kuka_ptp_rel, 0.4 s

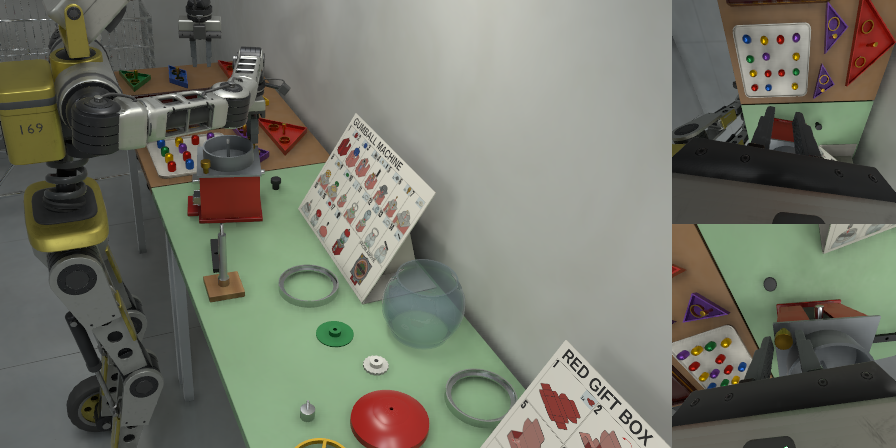R joints 83 -17 -87 52 -99 90 73, 455 141 178, 1 0 -100, -8 -100 0, 31. L joints 123 75 -110 110 -78 98 -71, 379 363 307, 0 0 -100, 97 -26 0, 26. Torso joints 469. Base. Camera -31 -1518 1024, 34 77 -54, 92 -38 5

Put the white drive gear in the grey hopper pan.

R: PTP_REL {A1 1.99, A2 0.03, A3 1.24, A4 0.37, A5 1.10, A6 1.76, A7 0.22}
